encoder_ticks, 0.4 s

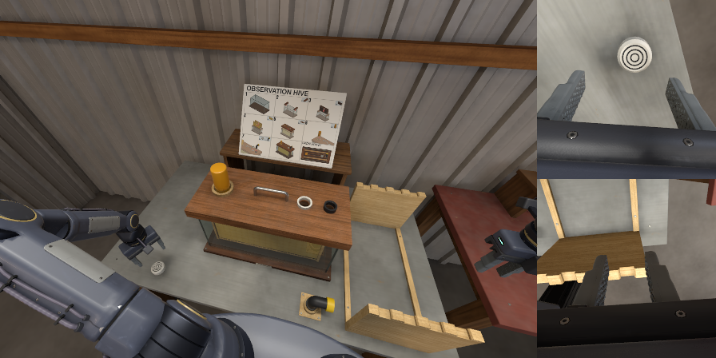R joints 31 6 2 96 -19 69 -23, 361 -448 402, 0 0 -100, -1 -100 0, 36. L joints 76 39 27 100 -51 37 -135, 292 542 128, 0 0 -100, -88 47 0, 81. Torso joints 574. Base. Camera 51 20 891, 69 16 -70, 23 -97 0
2400,2118,2076,3136,1832,2837,1791,36,2912,2493,2360,3188,1470,2472,512,81,574,0,0,2048

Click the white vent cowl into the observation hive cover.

2400,2118,2076,3136,1832,2836,1791,36,2935,2541,2355,3170,1427,2443,496,81,575,0,0,2048
